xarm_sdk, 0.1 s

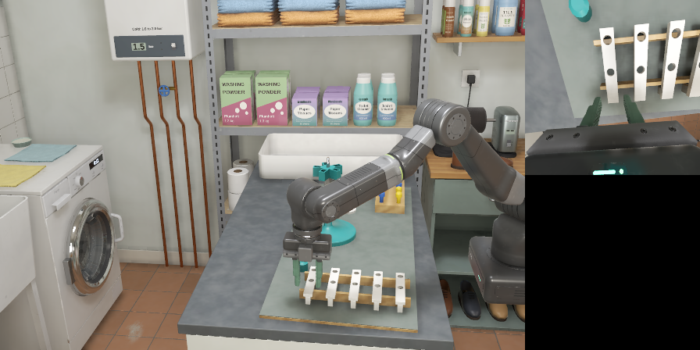R 642 344 71, 0 0 -100, -100 7 0, 40. Base. Camera 544 1570 819, 15 -92 -36, -99 -14 -4
arm.set_servo_cartesian([641.7, 344.5, 70.8, -180.0, 0.2, -94.1])
arm.set_gripper_position(309)
base.move(0.0, 0.0, 0.0)

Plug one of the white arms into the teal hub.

arm.set_servo_cartesian([640.8, 343.9, 63.8, -180.0, 0.2, -94.1])
base.move(0.1, 0.0, 0.0)
